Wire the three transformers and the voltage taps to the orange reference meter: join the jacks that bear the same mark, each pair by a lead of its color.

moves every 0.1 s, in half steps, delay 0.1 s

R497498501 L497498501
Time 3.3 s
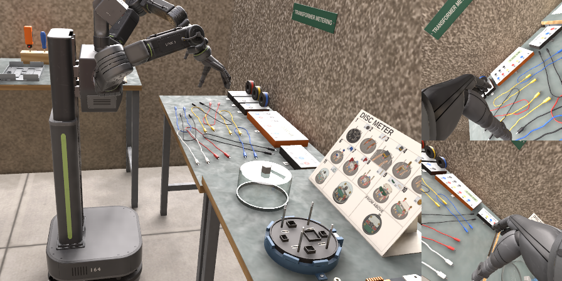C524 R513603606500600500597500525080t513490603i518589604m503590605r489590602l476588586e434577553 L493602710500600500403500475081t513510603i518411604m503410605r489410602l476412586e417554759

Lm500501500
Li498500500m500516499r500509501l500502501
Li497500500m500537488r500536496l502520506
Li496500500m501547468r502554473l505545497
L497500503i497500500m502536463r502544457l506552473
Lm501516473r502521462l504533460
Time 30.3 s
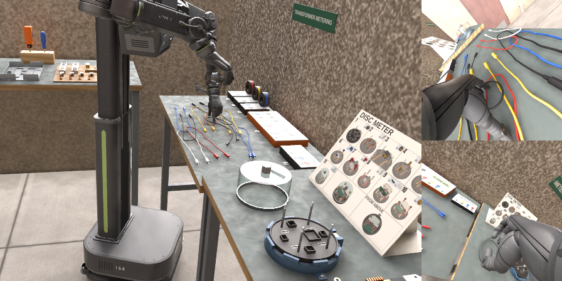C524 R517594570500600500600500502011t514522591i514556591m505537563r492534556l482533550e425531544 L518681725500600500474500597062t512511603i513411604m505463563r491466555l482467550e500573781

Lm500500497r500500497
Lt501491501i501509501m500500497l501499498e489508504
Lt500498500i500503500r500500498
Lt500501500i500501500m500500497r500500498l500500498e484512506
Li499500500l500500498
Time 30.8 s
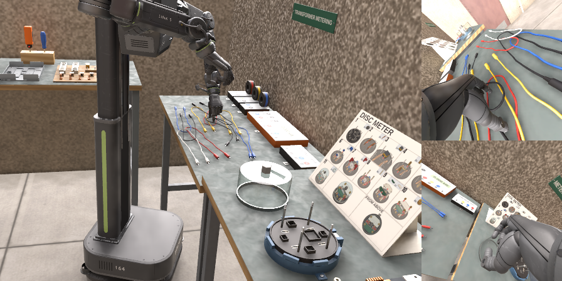C524 R517594570500600500600500502011t514522591i514556591m505537563r492534556l482533550e426531544 L518680725500600500474500597043t512498606i513422606m505463558r491466552l482467547e498573783

Lt500502499i500499500m500500499r500499499l500500499
Lt500503499i500498500m500500501r500499500e485512504
Lm500500502r500499501l500500502
Lt500503499m500500503r500500502e475520506
Lt500503499i500498499
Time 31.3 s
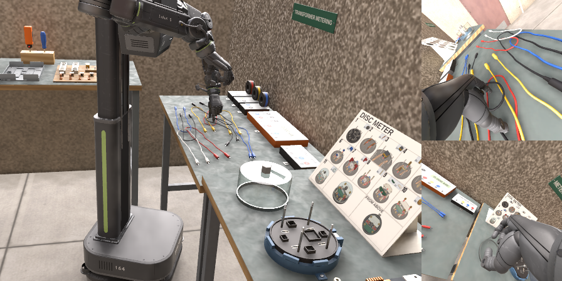C524 R517594570500600500600500502011t514522591i514556591m505537563r492534556l482533550e426531544 L518680725500600500475500597044t512499605i513421607m505463557r492466551l482467546e495575784

Lm500500502l501500501e470520508
Lr500500501l501500501e468522507
Le462526507
L499500502m500500501r500500501l500500501
L499494502
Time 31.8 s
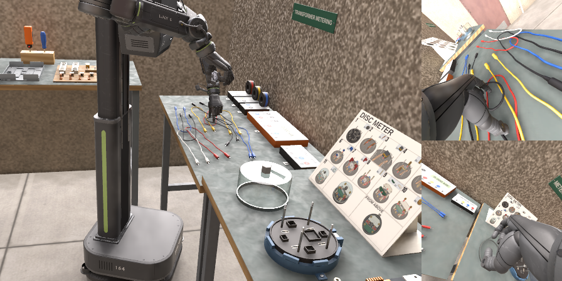C524 R517594570500600500600500502011t514522591i514556591m505537563r492534556l482533550e426531544 L518680725500600500475500597047t512501605i512420606m505463560r492466553l482467548e489578786

L499484502
L500474500
L498464499t500506500i500494499m500500502r500500502l500500501
L498456499t500507499i500492498
L497448501t500507499i500494499
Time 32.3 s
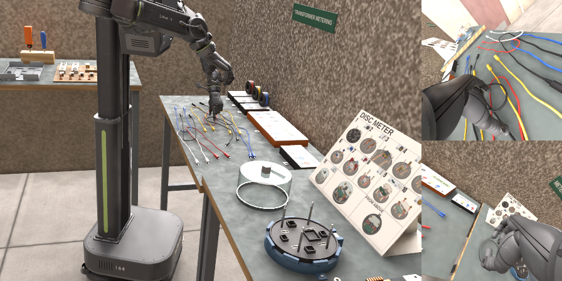C524 R517594570500600500600500502011t514522591i514556591m505537563r492534556l482533550e426531544 L518676725500600500474500597050t512503605i512418605m505463561r492466554l482467549e487576787

L497442501
L498432499l501500501
L498424499
L498424499
L498428499
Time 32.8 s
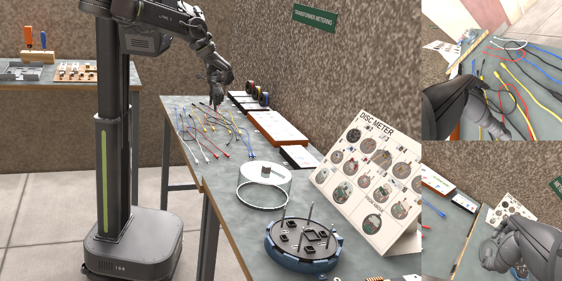C524 R517594570500600500600500502011t514522591i514556591m505537563r492534556l482533550e426531544 L518663725500600500474499597060t512510603i512412604m505463562r492466556l482467550e484568791

L498448499
hold
L500490500
hold
L497498501
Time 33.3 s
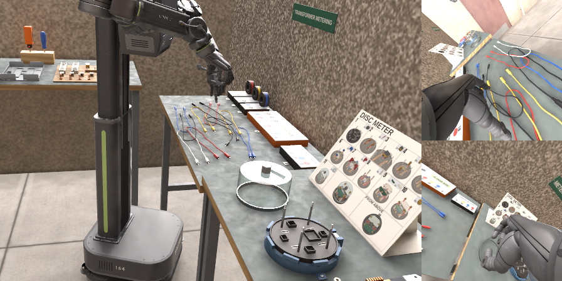C524 R517594570500600500600500502011t514522591i514556591m505537563r492534556l482533550e426531543 L518653725500600500474500597060t512510603i512412604m505463562r492466556l482467550e480562793

hold
hold
hold
Le509494500
hold
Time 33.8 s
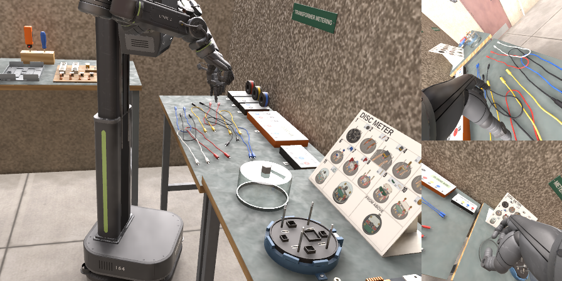C524 R517594570500600500600500502011t514522591i514556591m505537563r492534556l482533550e426531544 L518653725500600500474500597060t512510603i512412604m505463562r492466556l482467550e480562793

Le514490498
hold
Le516486499
hold
Le520486496
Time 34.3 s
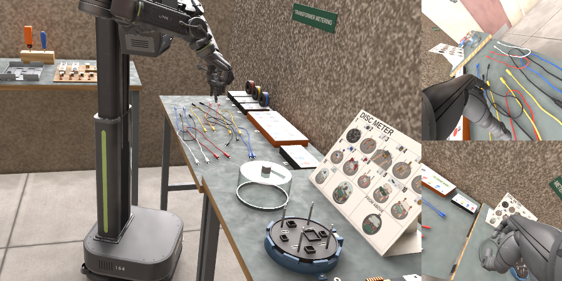C524 R517594570500600500600500502011t514522591i514556591m505537563r492534556l482533550e425531544 L518653725500600500474500597060t512510603i512412604m505463562r492466556l482467550e482560793

L498500499i500504501e522484495
L504500491498494504500t500494501i500509498e530484492
L512500479497486507500t500491499i500515490
L527504455495480515500t500488494i500514486
L544510428493478521500t501488488i501510489
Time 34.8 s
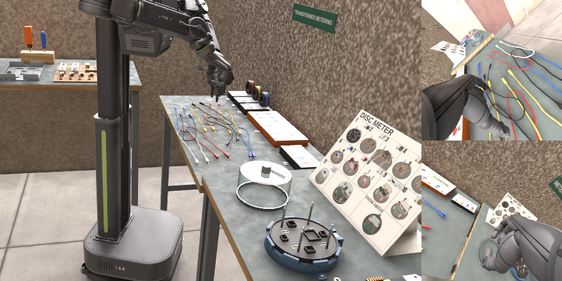C524 R517594570500600500600500502011t514522591i514556591m505537563r492534556l482533550e426531544 L520653723497600499470500595045t512503604i512426599m505463562r492466556l482467550e487557791

L558520408492484527500t501489488i501510495
L564528397489494528500t501489491i501510499
L563530397487494529500t500489496i501510500
L556530400486484526500t501491499i501505500
L547526416486472522500t500495500i500501500
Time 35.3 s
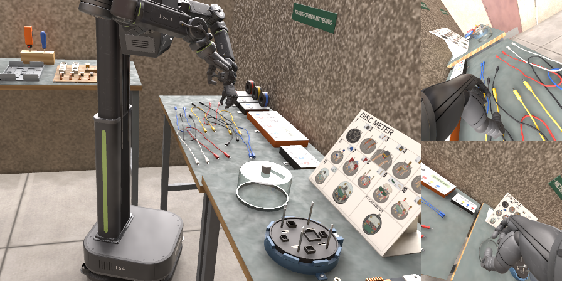C524 R517594570500600500600500502011t514522591i514556591m505537563r492534556l482533550e425531544 L532659703477597492461499592020t513485590i514442591m505463562r492466556l482467550e508563777

L537522433488462517500t500499499i500502499m500500499r500500499l500500499
L530518448490458513500t500503500i500502500m500501500r500501500l500501500
L524514456491456511500t500498500m500501500
L521512463491454509500m500500501
L519512469492454507500t501495500e532492458
